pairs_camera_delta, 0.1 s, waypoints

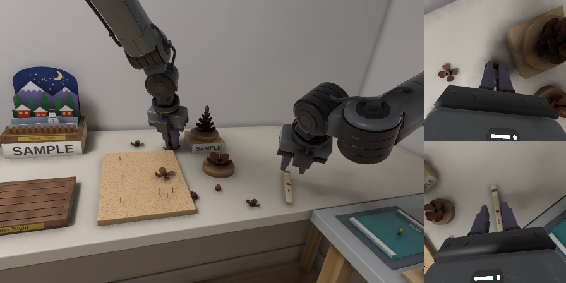R 187 54 625, 4 51 86, 97 18 -15, 30. L -115 2 784, 1 70 71, 96 19 -19, 11. Base. Camera 354, 10 -91 -41

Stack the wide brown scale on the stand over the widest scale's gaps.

R: position x=+0 y=+1 z=+0 rotation rx=+0.1 ry=-0.7 rz=-0.4 | L: position x=+4 y=-17 z=-10 rotation rx=+0.0 ry=-0.1 rz=+0.0 grip=-2 | base forward=+0 left=+0 turn_left=+0.0
